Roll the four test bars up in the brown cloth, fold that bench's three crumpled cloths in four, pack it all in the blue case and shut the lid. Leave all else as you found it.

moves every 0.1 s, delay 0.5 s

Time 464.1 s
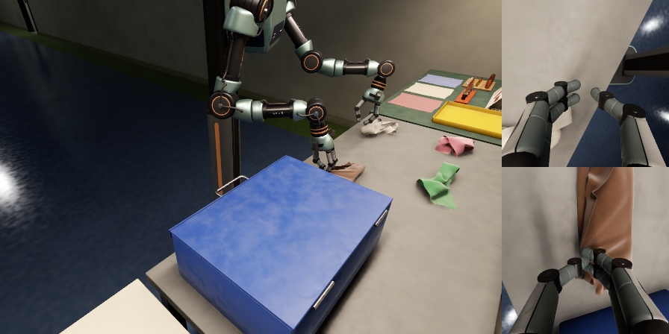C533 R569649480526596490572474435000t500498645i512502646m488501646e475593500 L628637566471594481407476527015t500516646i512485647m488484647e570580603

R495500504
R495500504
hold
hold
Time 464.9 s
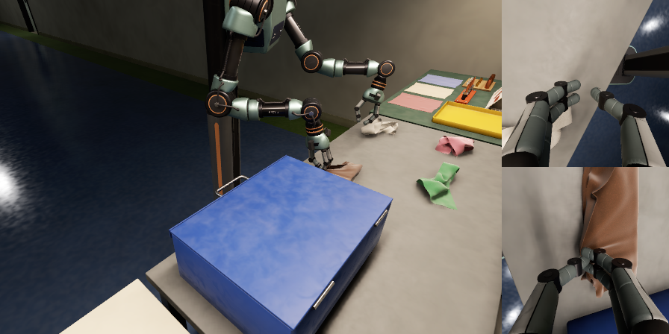C533 R566650482526596490572474435000t500498645i512502646m488501646e472593503 L628637566471594481407476527015t500516646i512485647m488484647e570580603

R500497500
R503489496501500502500
R508481492503500504500
R512477488503500505500
R513477487503500504500
R514480486502500503500
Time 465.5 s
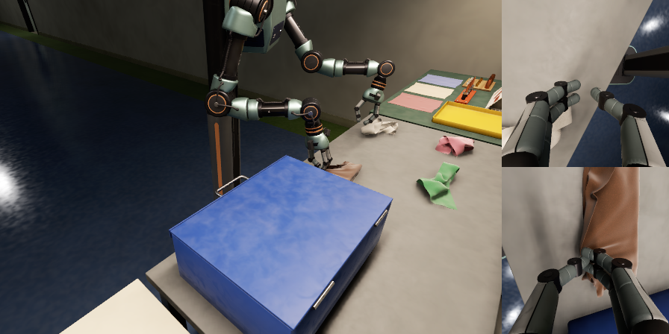C533 R565650482526596490572474435000t500498645i512502646m488501646e472593503 L628637566471594481407476527015t500516646i512485647m488484647e570580603

R515483484
R516485483
R516487483
R517488483
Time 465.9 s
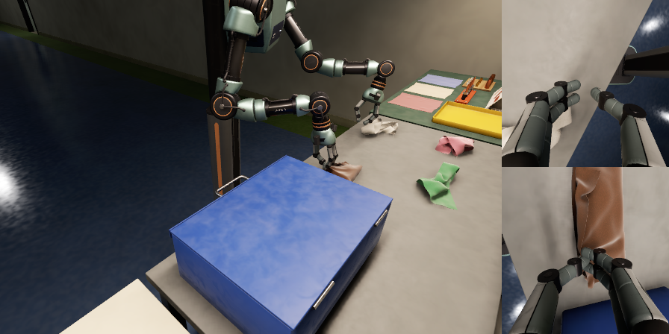C533 R570642478520598494573481434000t500498645i512501646m488501646e480593494 L628637566471594481407476527015t500516646i512485647m488484647e570580603

R518489482
R517494483499500499500
R517500482498500498500
R517505482498500498500
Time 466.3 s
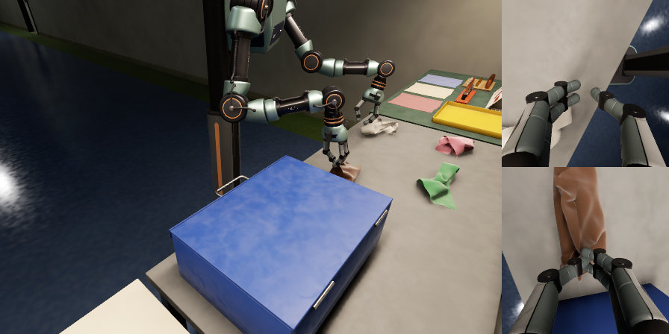C533 R576636471519598495573483434000t500498645i512502646m488501646e488592485 L628637566471594481407477527015t500516646i512485647m488484647e570580603

R517508482498500497500
R517510483497500497500
R516510484497500497500
R514510486497500497500
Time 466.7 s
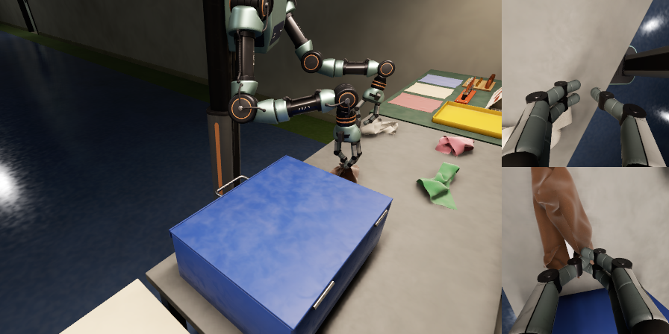C533 R584634463520598494573481434000t500498645i512502646m488500646e495591481 L628637566471594481407476527015t500516646i512485647m488484647e570580603

R512511488496500496500
R509512491495500496500
R506513494495500496500m500481488
R505513496496501495500
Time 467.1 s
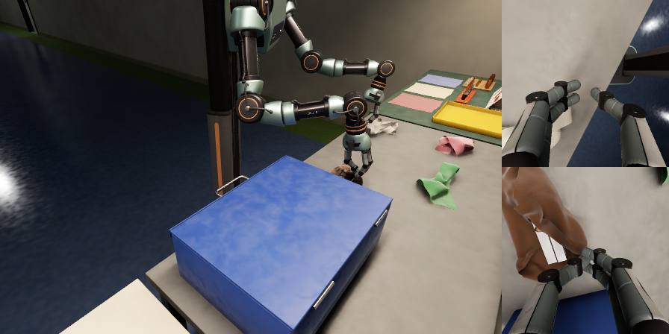C533 R592638456523597491572477435000t500499645i512502646m488500646e501590480 L628637566471594481407477527015t500516646i512485647m488484647e570580603

R505513496496501495500
R505513496495500496500
R506513496495500496500
R506514496496500495500
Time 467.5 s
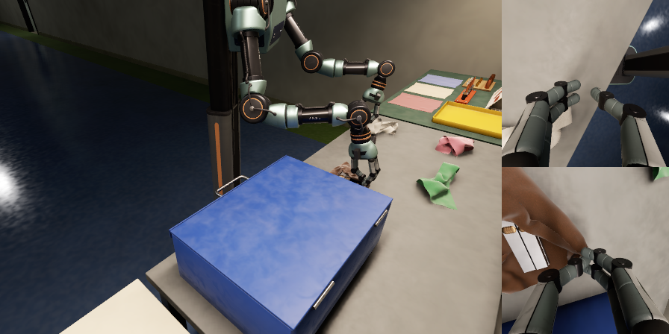C533 R596643451528595485571470436000t500499645i512502646m488497645e503591481 L628637566471594481407477527015t500516646i512485647m488484647e570580603

R505512496496500495500
R502508498
hold
hold
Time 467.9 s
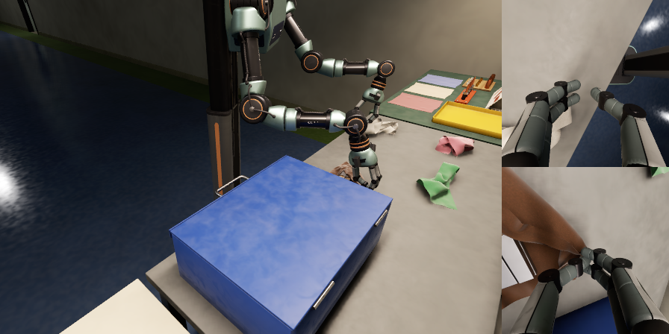C533 R599650449533592479569461438000t500499644i512501646m488497645e503592484 L628637566471594481407476527015t500516646i512485647m488484647e570580603

R500498501
hold
hold
Rt500524483i500480488m500484489
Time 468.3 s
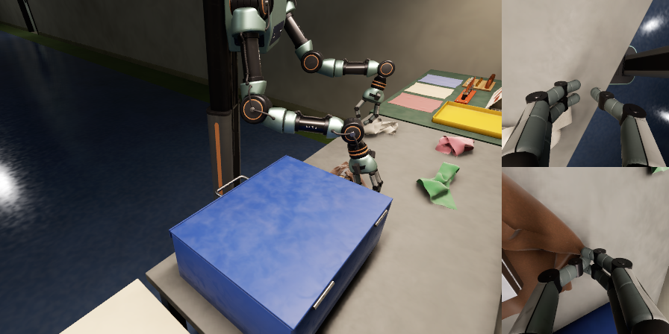C533 R601653447537590476567457440000t500500644i512502646m488497645e503592486 L628637566471594481407477527015t500516646i512485647m488484647e570580603

Rt500509492i500493495m500497496
Rt500489500i500510500m500514501
Rt500481502i500517501m500520502
Rt500478503i500520502m500518502
Rt500481502i500516501
Rt500494500i500506500
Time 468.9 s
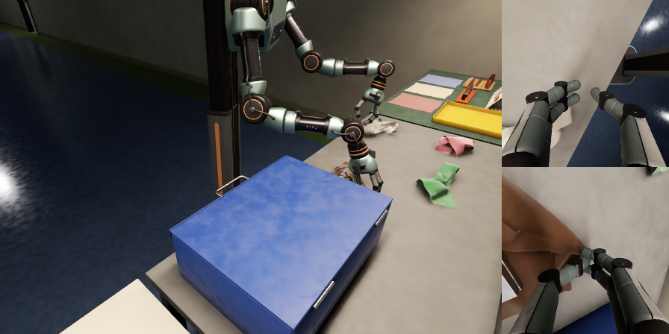C533 R601653447537590476567457440000t500500644i512502646m488498645e503592486 L628637566471594481407476527015t500516646i512485647m488484647e570580603

Rt500501500i500501500
Ri500498500
hold
hold
